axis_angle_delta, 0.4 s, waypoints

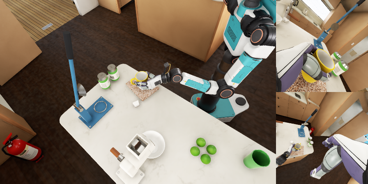R 449 51 620, 0 0 -100, 100 0 0, 93, tips 15 -10 122, 21 103 119, 4 105 123, -13 105 119, -28 101 98. L 656 165 109, 76 -61 -21, -61 -79 4, 69, tips 15 -6 123, 21 -93 122, 4 -87 123, -12 -88 119, -28 -88 105. Camera 637 809 918, 4 -56 -83, -99 7 -10

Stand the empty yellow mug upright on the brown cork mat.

right position: -0.1 0.0 0.0
left position: 0.1 -1.2 -3.0; rotation: -0.61 -0.47 -0.64 0.2; gripper: 5.4; thumb: 0.1 -3.1 -0.5; index: 0.0 1.4 0.1; middle: 0.0 0.1 0.0; ring: 0.0 0.3 0.0; little: 0.0 0.1 0.1
